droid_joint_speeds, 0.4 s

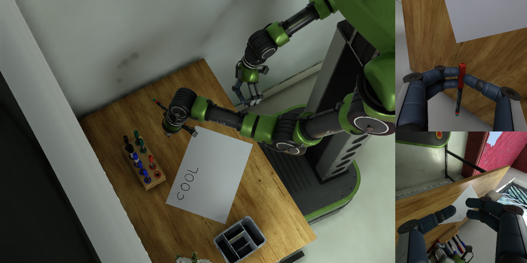R joints -4 -52 123 1 -45 -88, 216 -119 73, 31 68 -67, -31 74 60, 16, tips 0 -17 130, 12 16 131, -12 16 131. L joints -44 19 70 -15 -75 -104, 440 -169 49, -26 -31 -91, 84 39 -37, 5, tips 0 12 128, 12 -11 130, -12 -11 130. Torso joints 677. Base. Camera 680 572 1962, -14 -33 -93, -91 40 -1

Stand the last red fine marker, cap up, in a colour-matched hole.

[0.00, 0.00, 0.00, 0.00, 0.00, 0.00, 0.87, 0.000, 0.000, 0.000, 0.000, 0.000, 0.000, 0.000, 0.000, 0.000, 0.37, -0.05, 0.06, 0.79, -0.34, 0.56, 0.98, 0.000, 0.000, 0.000, 0.000, 0.000, 0.000, 0.000, 0.000, 0.000, 0.000, 0.000, 0.000, 0.000]
